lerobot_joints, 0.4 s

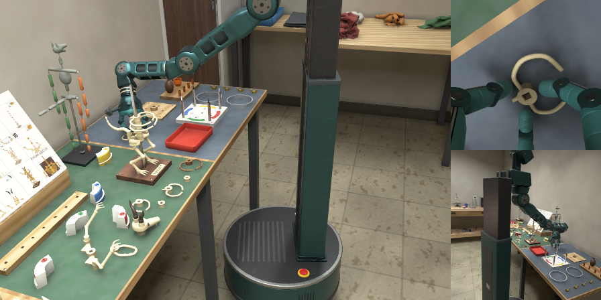R joints 7 47 39 38 -101 71, 590 0 802, -1 0 -100, 24 -97 0, 36, tips 0 -27 152, 22 13 152, -23 13 152. Torso joints 656. Base. Camera 91 1502 1592, 8 -86 -50, -100 -7 -4
{"j1.pos": 7.4, "j2.pos": 47.1, "j3.pos": 39.4, "j4.pos": 37.6, "j5.pos": -101.1, "j6.pos": 71.5, "grip.pos": 25, "thumb_x.pos": 0.0, "thumb_y.pos": -26.6, "thumb_z.pos": 152.3, "index_x.pos": 22.5, "index_y.pos": 13.0, "index_z.pos": 152.4, "middle_x.pos": -23.2, "middle_y.pos": 13.4, "middle_z.pos": 152.3, "t1.pos": 656.2, "forward.pos": 0.0, "left.pos": 0.0, "turn_left.pos": 0.0}

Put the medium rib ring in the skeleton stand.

{"j1.pos": 7.5, "j2.pos": 47.3, "j3.pos": 37.4, "j4.pos": 37.4, "j5.pos": -99.6, "j6.pos": 70.2, "grip.pos": 23, "thumb_x.pos": 0.0, "thumb_y.pos": -24.6, "thumb_z.pos": 152.3, "index_x.pos": 20.2, "index_y.pos": 11.8, "index_z.pos": 152.2, "middle_x.pos": -21.2, "middle_y.pos": 12.4, "middle_z.pos": 152.3, "t1.pos": 656.2, "forward.pos": -0.1, "left.pos": 0.0, "turn_left.pos": 0.0}
